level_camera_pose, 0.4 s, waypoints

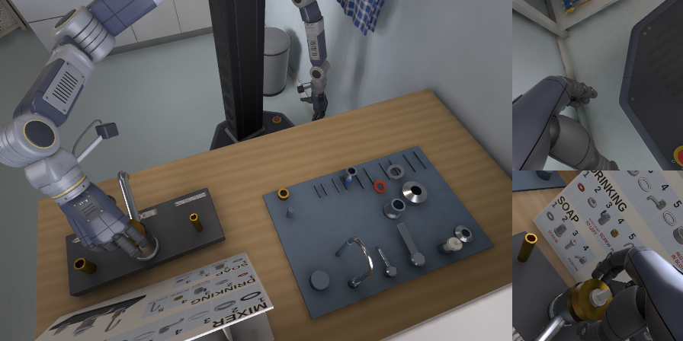R -254 558 184, 0 100 0, 69 0 -72, 59, tips 15 10 124, 24 84 126, 6 84 126, -10 41 66, -21 39 59. L 246 1070 956, -28 87 40, -51 -49 71, 96, tips 15 12 123, 21 -106 124, 4 -106 125, -13 -107 122, -28 -104 102. Base. Camera 1505, 0 86 50, 100 0 0
R436640296500600500569500428059t500500500i500500500m500500500r500500500l500500500 L561767489472587540449451571096t500500500i500500500m500500500r500500500l500500500 B500500500

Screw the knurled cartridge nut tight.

R437640296500600501599500485059m500501500 L562767489472587540449451571096
